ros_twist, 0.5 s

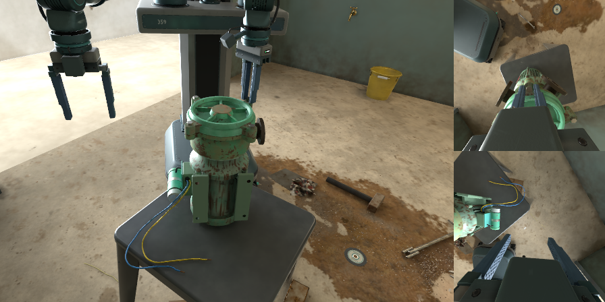R 722 -372 801, 0 0 -100, 0 -100 0, 80. L 659 8 801, -1 0 -100, 84 54 -1, 18. Camera 1332 -195 1106, -80 18 -57, 19 98 5

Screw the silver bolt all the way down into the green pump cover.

right_twist: {linear: {x: 0.000, y: 0.000, z: 0.000}, angular: {x: 0.00, y: 0.00, z: 0.00}}
right_gripper: {position: 0.080}
left_twist: {linear: {x: -0.001, y: 0.001, z: 0.000}, angular: {x: 0.00, y: 0.00, z: 0.03}}
left_gripper: {position: 0.000}
